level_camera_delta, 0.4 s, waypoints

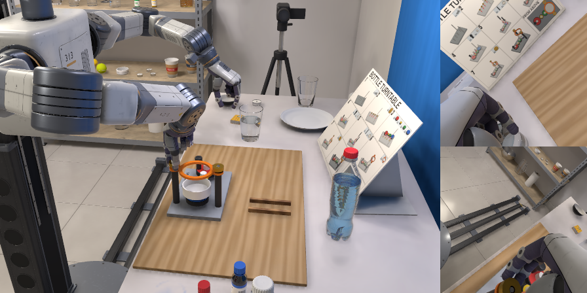R -117 546 959, -1 100 -1, -24 0 97, 20, tips 14 28 124, 24 62 125, 6 64 125, -10 40 62, -21 39 56. L 24 536 1322, 0 100 0, -96 0 28, 14, tips 15 -26 124, 15 -68 126, 6 -43 74, -9 -40 66, -21 -39 59. Camera 689, 0 46 89, 100 0 0

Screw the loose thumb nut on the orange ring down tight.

R501500500501544500485t503521494i498488495m499488495r500500496l501500497 L500500500500500500501t500499500i500500500m500500499r500500500l500500500
